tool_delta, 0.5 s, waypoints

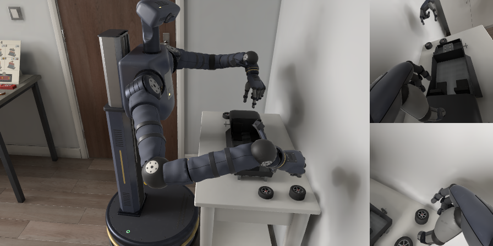R 339 594 755, 13 87 48, 98 -18 7, 45, tips 15 6 124, 15 88 125, 6 44 75, -10 40 66, -22 40 60. L 309 578 1236, -15 98 -15, -29 10 95, 45, tips 15 -6 125, 15 -87 126, 6 -43 75, -10 -40 66, -21 -39 60. Base. Camera 758, 0 49 87, 100 0 0

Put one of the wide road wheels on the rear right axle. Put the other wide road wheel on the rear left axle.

R446547585505525530501t500500500i500500500m500500500r500500500l500500500 L473595504529455547501t500500500i500500500m500500499l501500499 B500500500
